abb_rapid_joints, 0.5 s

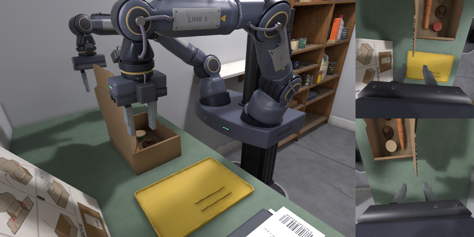R joints 5 46 24 47 -31 90 -79, 619 -219 982, 4 10 -99, 100 1 4, 43. L joints -2 44 9 47 -21 90 -82, 616 216 986, 3 -9 -100, -100 0 -3, 43. Torso joints 417. Base. Camera 768 623 1205, -47 -77 -43, -83 55 -6
T_ROB_R: MoveAbsJ [5.1,45.6,23.7,46.8,-31.0,90.3,-79.0], vmax, fine, tool0;
T_ROB_R: g_MoveTo 43.1;
T_ROB_L: MoveAbsJ [-1.7,44.3,8.6,46.5,-21.0,89.5,-82.3], vmax, fine, tool0;
T_ROB_L: g_MoveTo 42.6;
Set_torso [417.4];
Set_base [0.0,0.0,0.0];

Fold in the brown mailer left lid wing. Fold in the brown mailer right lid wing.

T_ROB_R: MoveAbsJ [1.2,46.8,23.1,46.5,-31.7,91.1,-75.4], vmax, fine, tool0;
T_ROB_R: g_MoveTo 40.1;
T_ROB_L: MoveAbsJ [-4.9,45.4,8.6,47.0,-21.2,88.9,-78.7], vmax, fine, tool0;
T_ROB_L: g_MoveTo 37.6;
Set_base [0.0,-0.1,0.0];
